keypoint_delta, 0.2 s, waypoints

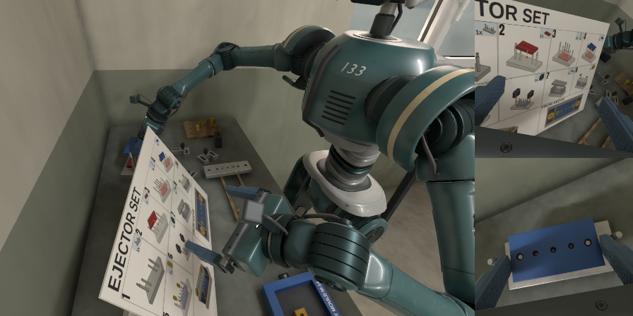R -318 481 727, -58 81 -7, -12 0 99, 104. L -15 331 280, -72 40 56, 49 -28 83, 110. Base. Camera 1424, 4 58 81, 100 -7 0

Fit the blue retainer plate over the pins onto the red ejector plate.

R500514500499500510501500490 L500500500 B500500500
